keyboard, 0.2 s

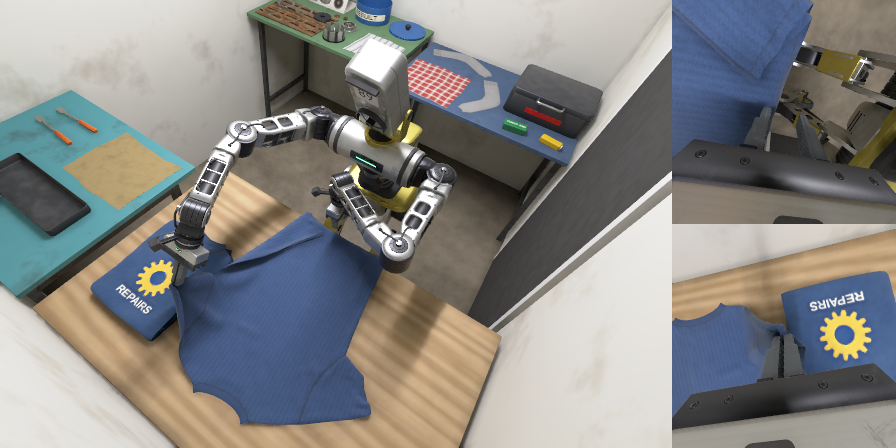R -349 883 449, -31 85 -42, -83 -3 55, 4. L 91 1005 763, 3 100 5, 48 -6 87, 37. Base. Camera 1841, 7 80 60, 100 -8 0

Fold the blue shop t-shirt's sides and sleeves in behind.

L> d6 r19 s23 i1 e1 l1
